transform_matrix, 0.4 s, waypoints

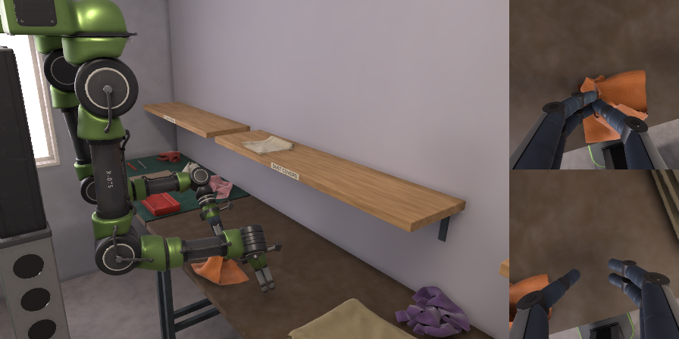R 490 -220 868, 33 1 -94, -28 -95 -11, 40, tips 0 -29 145, 12 28 147, -12 28 147. L 492 57 884, 27 -10 -96, -36 -93 0, 0, tips 0 5 147, 12 -4 147, -12 -6 148. Base. Camera -125 -1083 1607, 52 79 -33, 83 -55 0
right matrix: 0.902 -0.281 0.328 0.490 -0.301 -0.953 0.012 -0.220 0.310 -0.109 -0.945 0.868; gripper: 0.040; thumb: 0.000 -0.029 0.145; index: 0.012 0.028 0.147; middle: -0.012 0.028 0.147
left matrix: 0.893 -0.358 0.274 0.492 -0.342 -0.934 -0.104 0.057 0.293 -0.001 -0.956 0.884; gripper: 0.000; thumb: 0.000 0.005 0.147; index: 0.012 -0.004 0.147; middle: -0.012 -0.006 0.148
base: 0.000 0.000 0.000

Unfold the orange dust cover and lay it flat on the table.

right matrix: 0.902 -0.281 0.328 0.490 -0.302 -0.953 0.011 -0.220 0.310 -0.109 -0.945 0.868
left matrix: 0.923 -0.199 0.328 0.494 -0.188 -0.980 -0.066 0.097 0.335 -0.001 -0.942 0.898; thumb: 0.000 -0.013 0.137; index: 0.012 0.007 0.141; middle: -0.012 0.012 0.140
